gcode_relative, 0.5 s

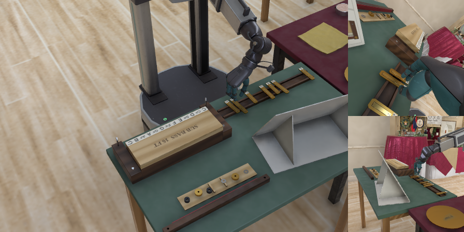R 637 -123 59, -2 0 -100, 2 -100 0, 20, tips 15 30 122, 24 65 123, 6 65 123, -9 32 78, -19 32 70. Base. Camera 1743 -938 1334, -64 30 -71, 48 87 -7

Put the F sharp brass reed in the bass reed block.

G91 G1 X59.5 Y-1.5 Z-19.9 A0.2 B-0.2 C2.1 S20.0
